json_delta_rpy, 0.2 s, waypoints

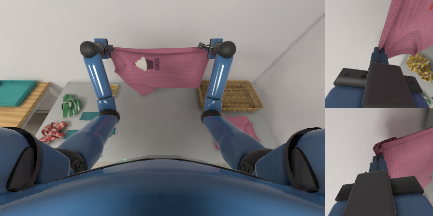R 757 -282 1312, 88 0 -47, -47 0 -88, 5. L 759 325 1311, 89 0 -47, -47 1 -89, 4. Base. Head 0 60. Camera 96 0 1707, 50 0 -87, 0 -100 0

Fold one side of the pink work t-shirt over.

{"right": {"position": {"x": 37.0, "y": 0.1, "z": 16.7}, "rotation": {"roll": 0.0, "pitch": -4.5, "yaw": 0.0}, "grip": 0.00}, "left": {"position": {"x": 37.0, "y": 0.1, "z": 17.7}, "rotation": {"roll": 0.0, "pitch": -4.5, "yaw": 0.0}, "grip": 0.00}, "base": {"forward": 0.2, "left": -0.1, "turn_left": 0.0}}
